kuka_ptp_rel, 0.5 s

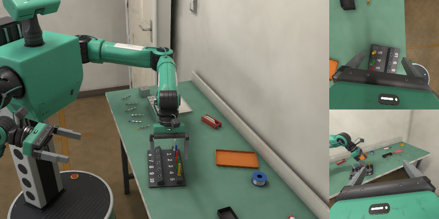R joints 4 45 23 143 -121 65 8, 497 -326 277, 90 38 -23, 40 -92 5, 110. L joints 89 15 -90 78 -93 68 4, 691 -51 115, 19 -31 -93, -86 -51 0, 110. Torso joints 563. Camera 1077 -870 857, -38 77 -51, 89 45 1

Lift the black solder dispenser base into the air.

R: PTP_REL {A1 -0.07, A2 -0.02, A3 0.08, A4 0.03, A5 0.04, A6 -0.02, A7 -0.04}
L: PTP_REL {A1 -5.30, A2 -0.50, A3 -2.60, A4 -1.53, A5 -4.04, A6 -4.90, A7 0.01}
